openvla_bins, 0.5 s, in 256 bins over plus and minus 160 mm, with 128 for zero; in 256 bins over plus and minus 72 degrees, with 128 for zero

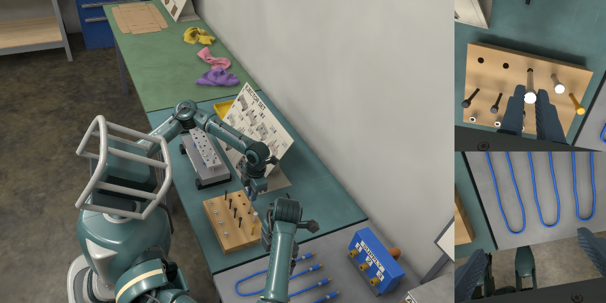R 131 294 1004, -5 73 69, 40 64 -66, 110. L 89 158 1306, -4 73 68, 38 64 -66, 14. Base. Camera 1140, 5 -73 -68

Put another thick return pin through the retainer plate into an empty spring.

128 128 128 128 128 128 255 123 64 89 128 128 128 0 128 128 128
